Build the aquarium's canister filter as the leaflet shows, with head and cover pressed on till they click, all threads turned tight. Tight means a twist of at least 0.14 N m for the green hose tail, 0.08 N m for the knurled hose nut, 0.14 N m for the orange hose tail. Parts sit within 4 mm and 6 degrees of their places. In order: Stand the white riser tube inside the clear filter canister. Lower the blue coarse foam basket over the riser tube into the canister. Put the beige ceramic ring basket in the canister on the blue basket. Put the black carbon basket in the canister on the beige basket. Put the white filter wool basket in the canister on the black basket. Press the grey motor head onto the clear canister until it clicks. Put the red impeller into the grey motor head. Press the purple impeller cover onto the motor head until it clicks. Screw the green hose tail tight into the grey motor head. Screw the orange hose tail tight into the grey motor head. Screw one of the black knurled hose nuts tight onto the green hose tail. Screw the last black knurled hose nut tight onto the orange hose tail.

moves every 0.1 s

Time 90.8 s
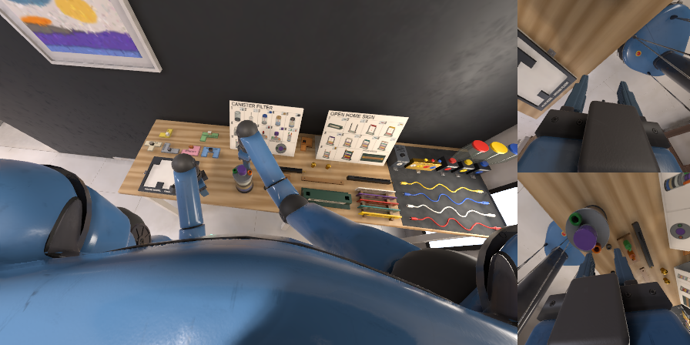C562 R491678358500600501546500589038e528632288 L434688328500600500552500415055e449650252

R542530515
R539540514
R534544512
R530545510
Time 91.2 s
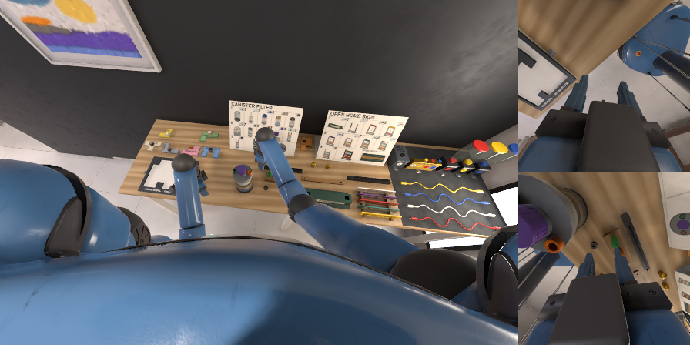C562 R505694363500600500546500589038e535634289 L434688328500600500552500415055e448650252

R527543509
R521534507
R514522504
R507510502
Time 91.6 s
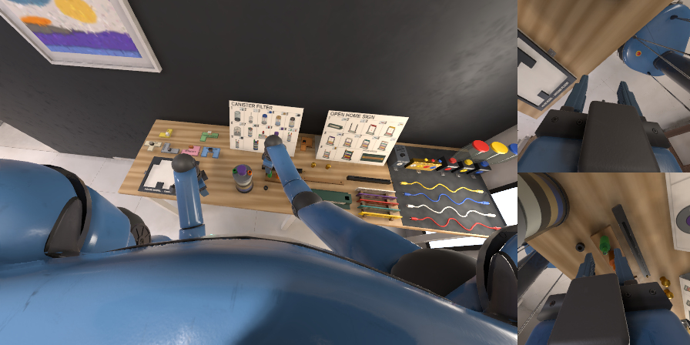C562 R515709366500600500546500589038e539634291 L434688328500600500552500415055e448650252

R502503501
hold
hold
R500506499
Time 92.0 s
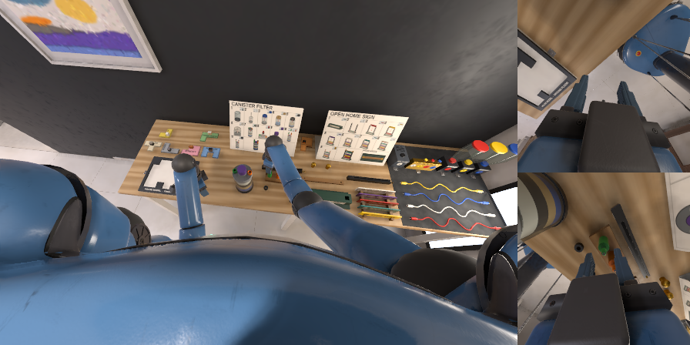C562 R515710367500600501546500589038e539633292 L434688328500600500552500415055e449650252

R500514499
R500521500
R499524501
R500521500
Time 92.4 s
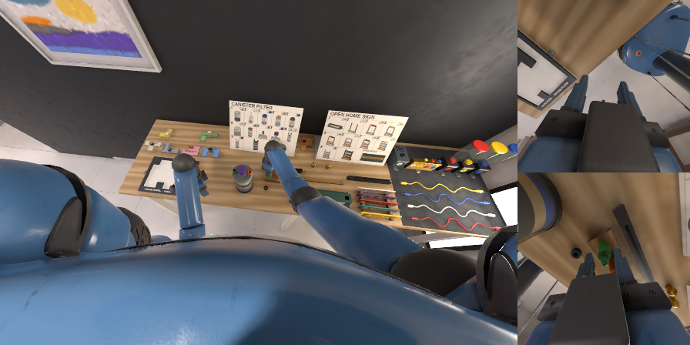C562 R515719366500600500546500589038e538631295 L434688328500600500552500415055e448650252

R500514500500500500500
R500508500
hold
hold
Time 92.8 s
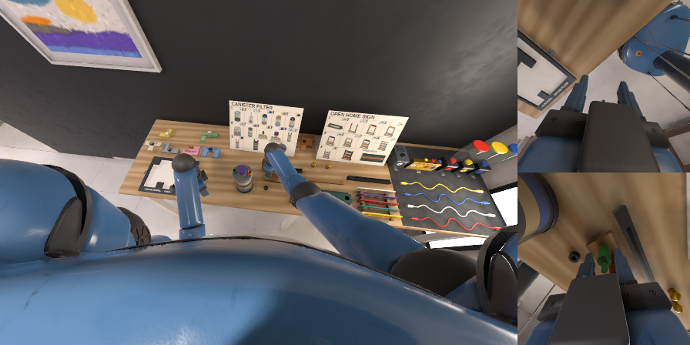C562 R515722366500600500546500589038e537628298 L434688328500600500552500415055e448650252

R500499499500500500483
hold
hold
R500500500
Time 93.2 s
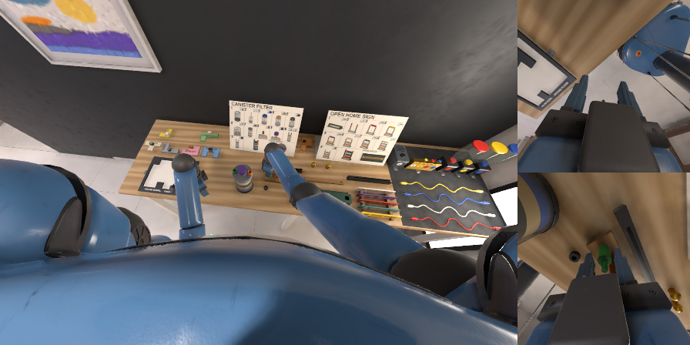C562 R515722366500600500546500589032e537629298 L434688328500600500552500415055e448650252

hold
hold
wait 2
R500488500500497500496
R499475501500490500500
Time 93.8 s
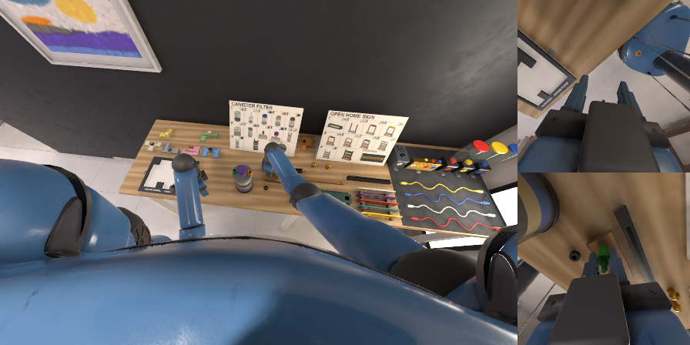C562 R515720366500600500544500590024e538630296 L434688328500600500552500415055e448650252

R496461503500474500500
R491450506500458500500
R482446509500451500500
R474449512500448499500
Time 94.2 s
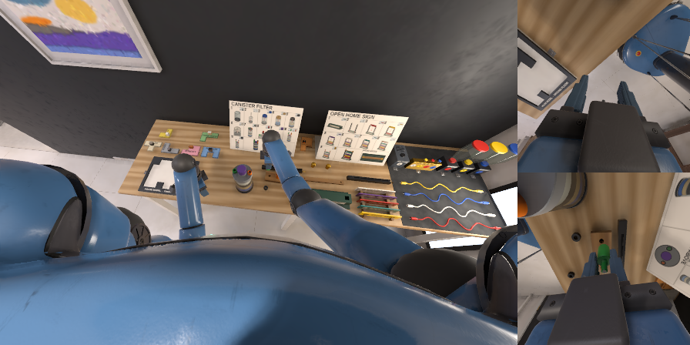C562 R511700369500600500491499600024e537632294 L434688328500600500552500415055e448650252

R466453512500447499500
R460457510499448500500
R455464505499448500500
R451470498500448500500
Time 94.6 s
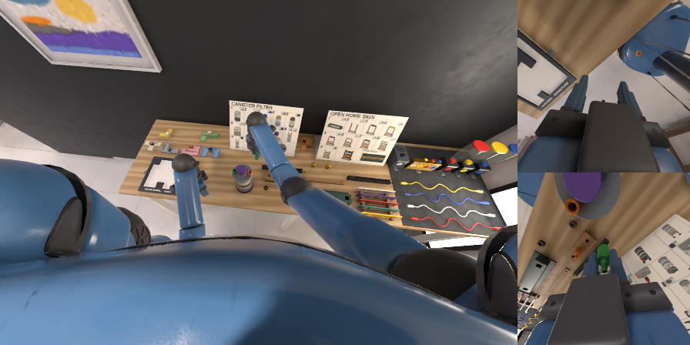C562 R497683373500600500429500571024e528623300 L434688328500600500552500415055e448650252

R449478487500448500500
R450485477500449501500
R460494470500454501500
R472501467500460500500
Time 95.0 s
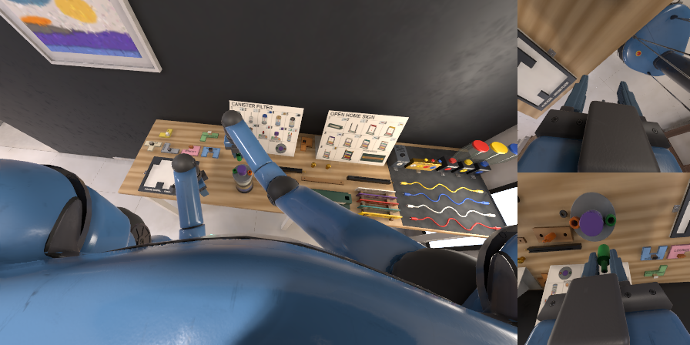C562 R475675366500600500400500501024e518621298 L434688328500600500552500415055e449650252

R484505470500469500500
R493505477500478501500
R498504488499488501500
hold
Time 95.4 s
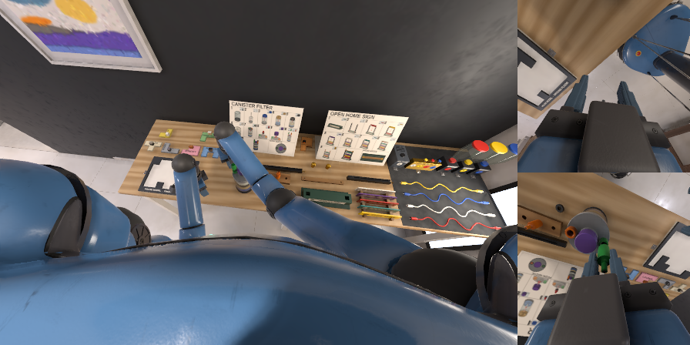C562 R469677354500600500409500459024e517626291 L434688328500600500552500415055e448650252

hold
hold
R500503499
R501507498
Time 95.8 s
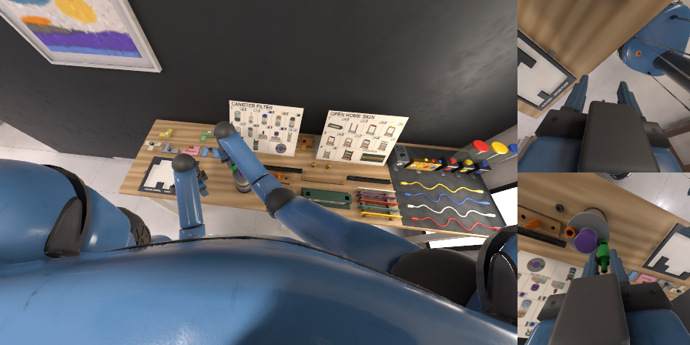C562 R469678354500600500409499459024e517626291 L434688328500600500552500415055e449650252

R501509499501500499500
R500509500
R500505500500500500500
hold
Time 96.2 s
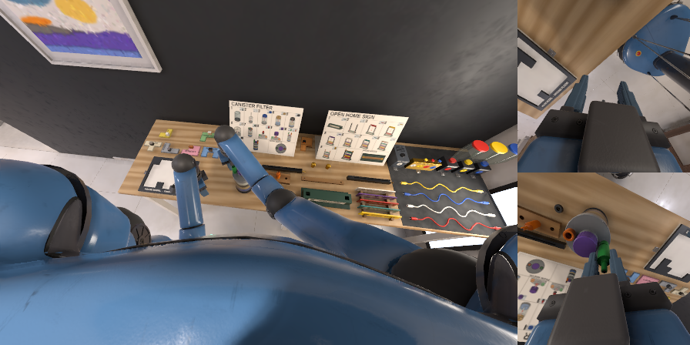C562 R469681354500600500409500459024e517626291 L434688328500600500552500415055e448650252

hold
R499501500500525500500
R499501500500550500500
R499501500500559500500
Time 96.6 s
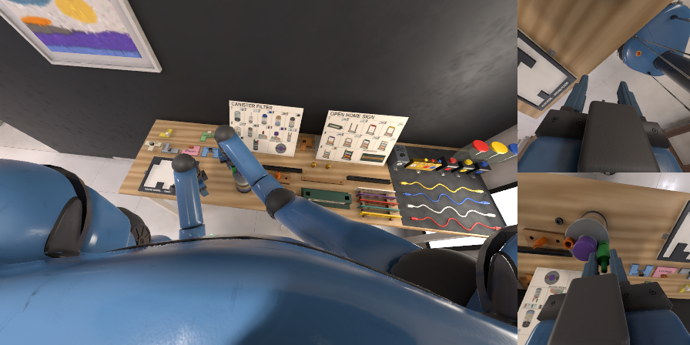C562 R469681354500600500401500483024e517626291 L434688328500600500552500415055e448650252

R499501500500560500500
R499501501500559500500
R499501501501559500500
R500501501501560500500
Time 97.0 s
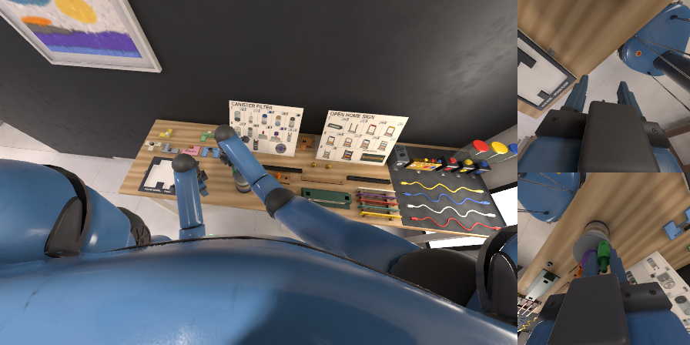C562 R469681354501600500433500574024e517626291 L434688328500600500552500415055e448650252

R500501501500560500500
R499501501500560500500
R500501501501560500500
R500501501501559500500
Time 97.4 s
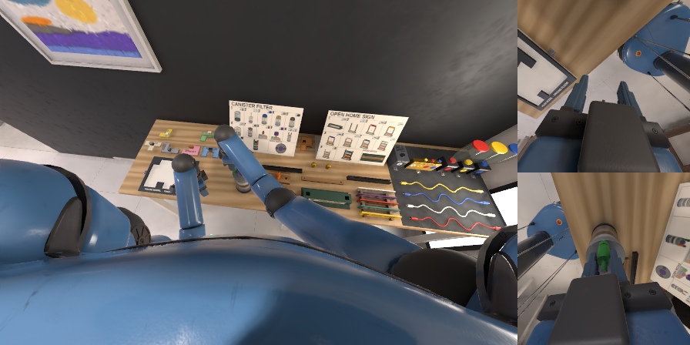C562 R469681354500600500516500599024e517626291 L434688328500600500552500415055e448650252

R500500501501559500500
R500500501501560500500
R500500501501560500500
R500500501501559500500
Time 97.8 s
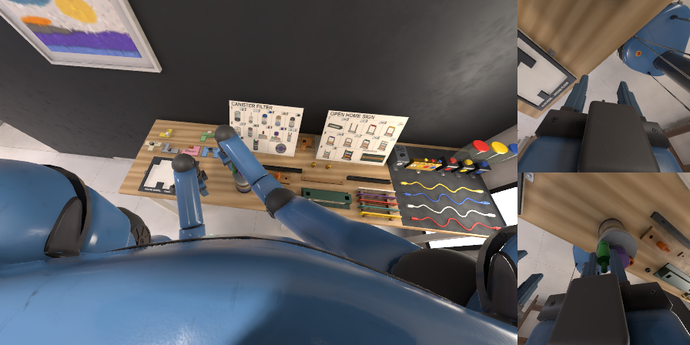C562 R469681354500600500587500549024e517626291 L434688328500600500552500415055e448650252

R500500501501559500500
R500500500500559500500
R500500500500559500500
R500500500500559500500
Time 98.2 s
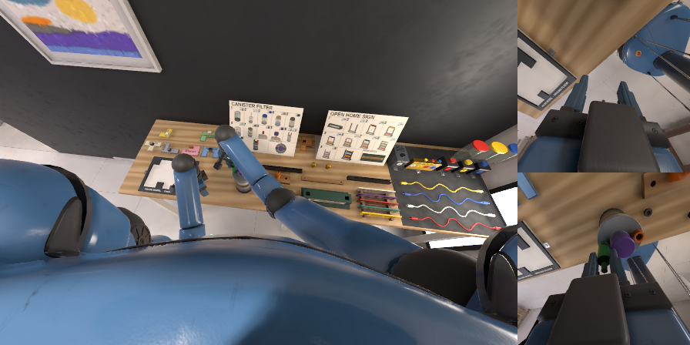C562 R469681354500600500593500463024e517626291 L434688328500600500552500415055e448650252

R500500500500560500500
R500500500501560500500
R500500500501559500500
R500500500500559500500
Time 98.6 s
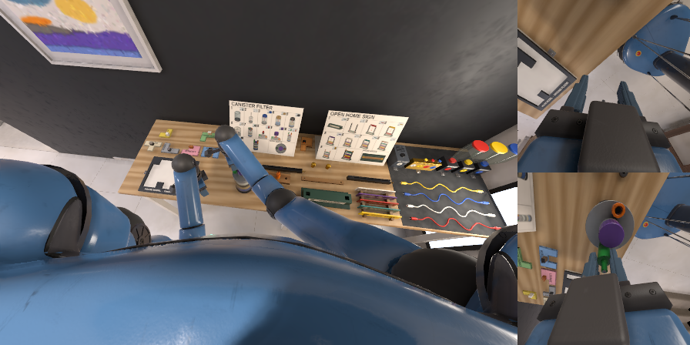C562 R469681354500600500528500404024e517626291 L434688328500600500552500415055e448650252

R500500500500559500500
R500500500501559500500
R500500500500555500510
R500500500500535500508
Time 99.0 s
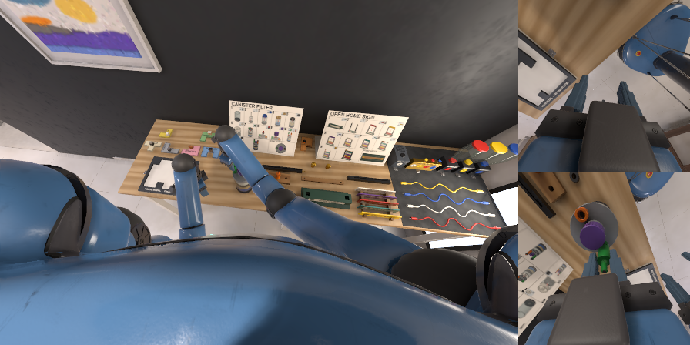C562 R469681354500600500445500417024e517626291 L434688328500600500552500415055e448650252

hold
hold
R500500500500496500500
R500500500500475500500
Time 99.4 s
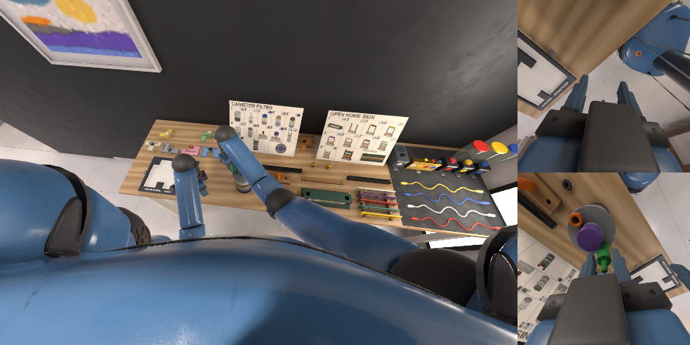C562 R469681354500600500438500422032e518626291 L434688328500600500552500415055e448650252

R499499500500453500500
R500499500500443500500
R500500500500441500500
R500500500500441500500
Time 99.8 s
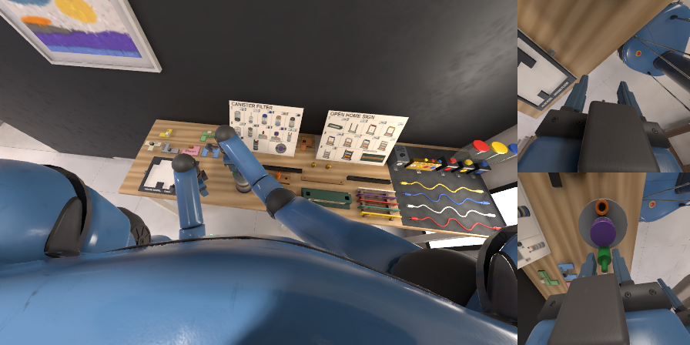C562 R469681354500600500512500401032e517626291 L434688328500600500552500415055e448650252

R500500500500441500500
R500499500500440500500
R500500500500441500500
R500500500500441500500
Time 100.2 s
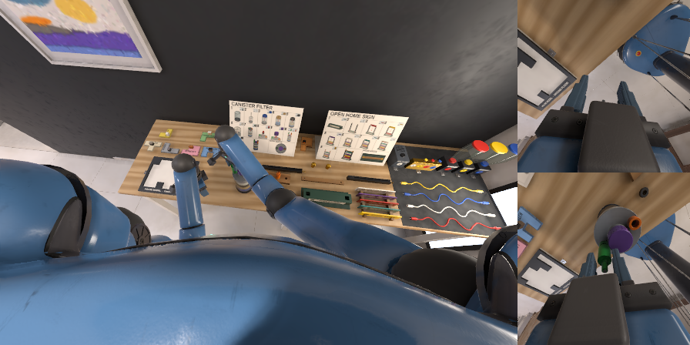C562 R469681355500600500585500448032e517626291 L434688328500600500552500415055e448650252

R500500499500441500500
R500499499500441500500
R500499500500441499500
R500500500500441499500
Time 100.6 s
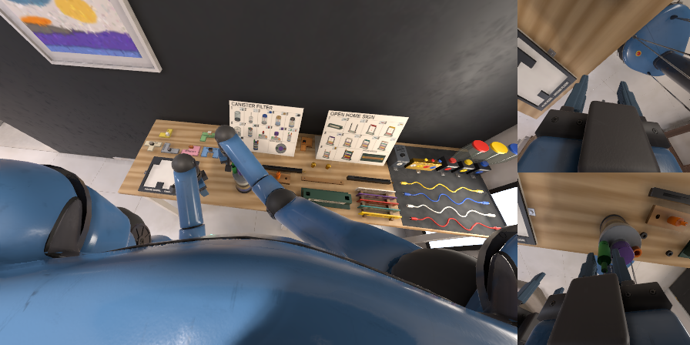C562 R469681354500600500597500523032e517626291 L434688328500600500552500415055e448650252

R500500500500441500500
R500500500500441500500
R500500500500441500500
R500500500500441500500
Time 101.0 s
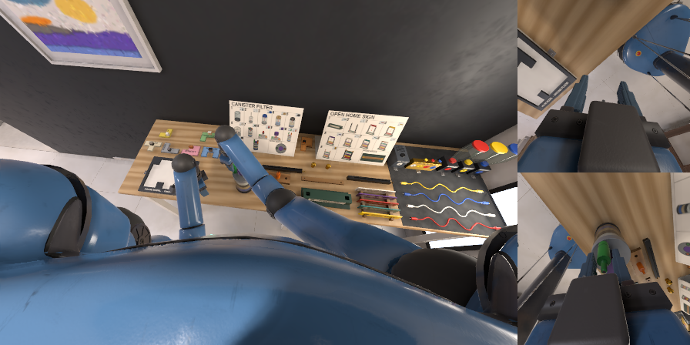C562 R469681354500600500532500595032e517626291 L434688328500600500552500415055e448650252

R501499500500441500500
R500499500500441500500
R500500499500441500500
R500500499500441500500
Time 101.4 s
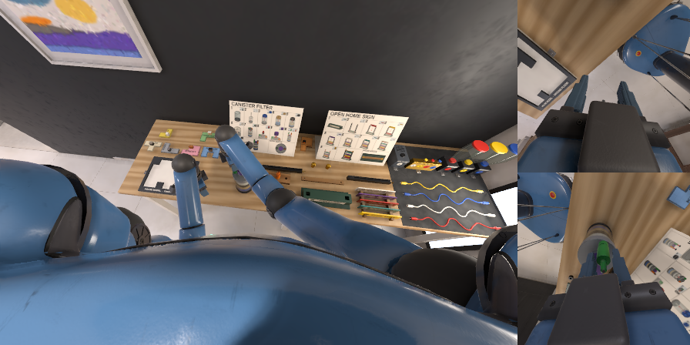C562 R469681354500600500446500584032e517626291 L434688328500600500552500415055e448650252

R500500500500441499500
R500499500500441500500
R500499500500440500500
R500500500500440500500
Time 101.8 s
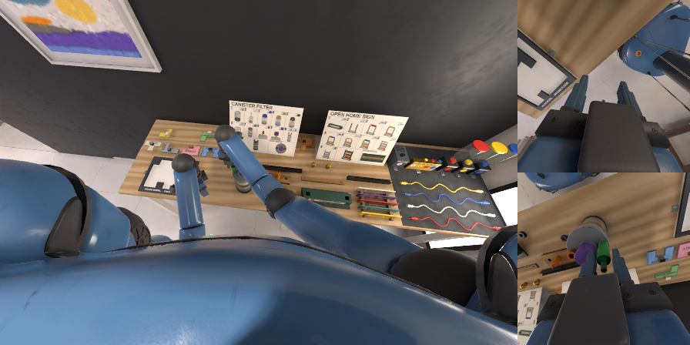C562 R469681354500600500401500510032e517626291 L434688328500600500552500415055e448650252

R500500500500445500489
R500500500500466500500
hold
hold
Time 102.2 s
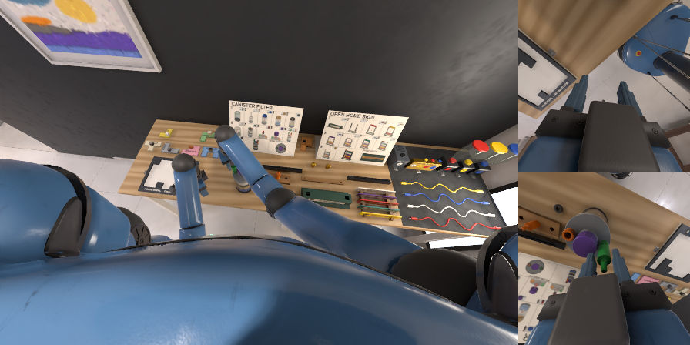C562 R469681354501600500409500459032e517626291 L434688328500600500552500415055e448650252

R500499500500500500500
hold
hold
R500499500500500500496
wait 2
R500499500500525500500
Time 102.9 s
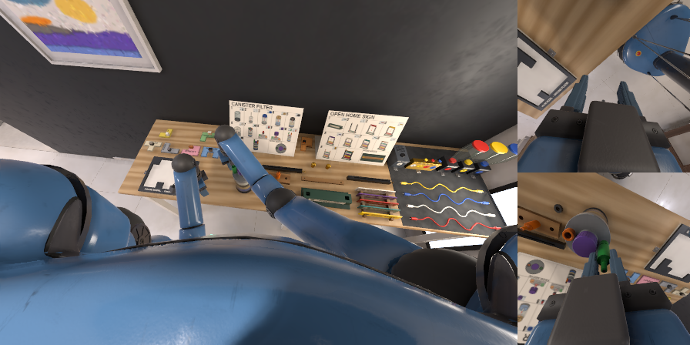C562 R469681354500600500409500459024e517626291 L434688328500600500552500415055e448650252

R500499500501550500500
R500499500501558500500
R500499500500559500500
R500499500500559500500
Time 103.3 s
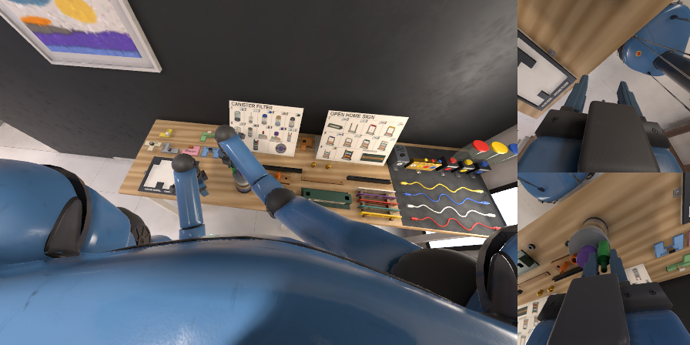C562 R469681354500600500412500548024e517626291 L434688328500600500552500415055e448650252

R500499500501559500500
R499499500501559500500
R499499500500559500500
R499499500500559500500
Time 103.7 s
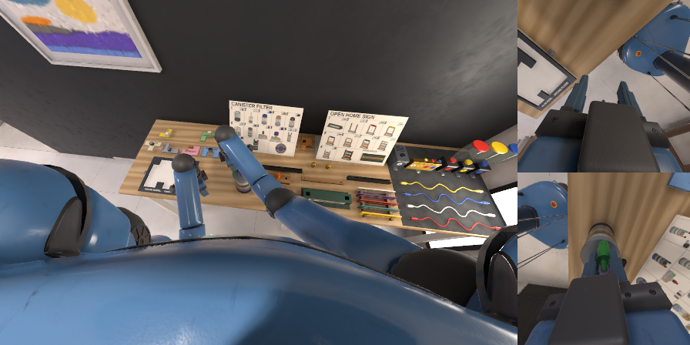C562 R469681354500600500483500598024e517626291 L434688328500600500552500415055e448650252

R500499500501559500500
R500499500501559500500
R500499500500559500500
R500499500500560500500
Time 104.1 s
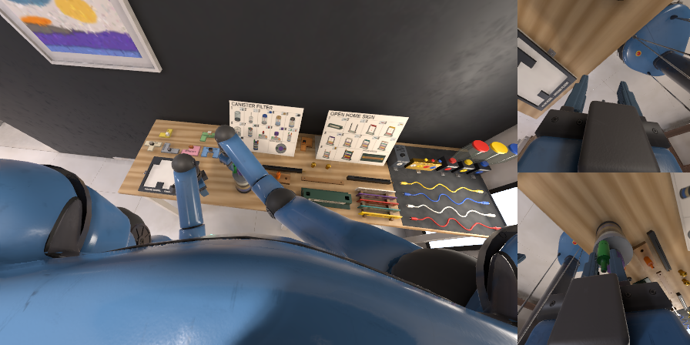C562 R469682354500600500566500575024e517626291 L434688328500600500552500415055e448650252

R500499500501560500500
R500499500501559500500
R500499500500559500500
R501499500500559500500
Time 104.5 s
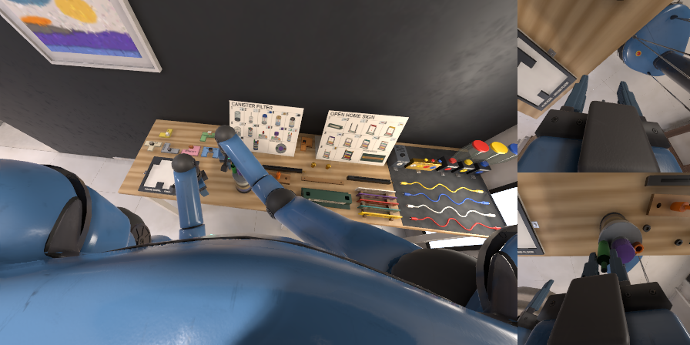C562 R469682354500600500600500506024e517626291 L434688328500600500552500415055e448650252

R501499500500559500500
R501499500500559500500
R501499500500559499500
R501499500500560499500
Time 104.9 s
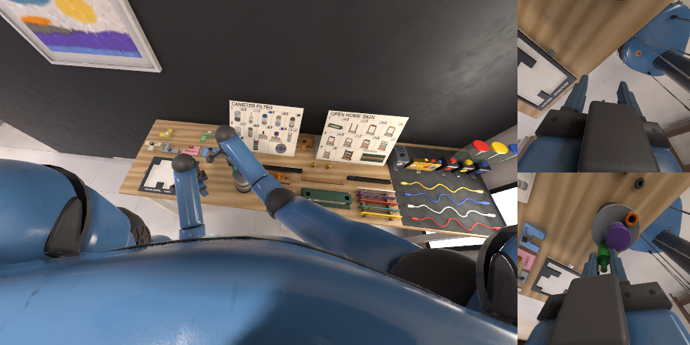C562 R469682354500600500559500419024e518626291 L434688328500600500552500415055e449650252

R501499499500560500500
R501499499500559500500
R501500499500559499500
R500500499500559499500
